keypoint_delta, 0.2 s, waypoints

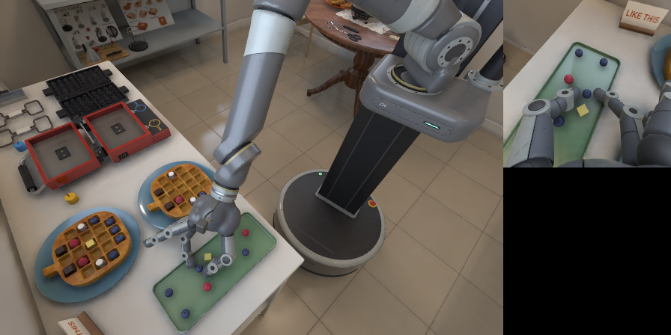R -93 608 180, -29 73 -62, -92 -3 40, 21, tips 0 -23 176, 30 125 157, 0 21 178, -30 124 157. Camera 635, 4 79 61, 100 -5 0

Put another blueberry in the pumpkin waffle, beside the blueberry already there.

R500500500495499503505500498t500504500i500500500m500495500r500500500
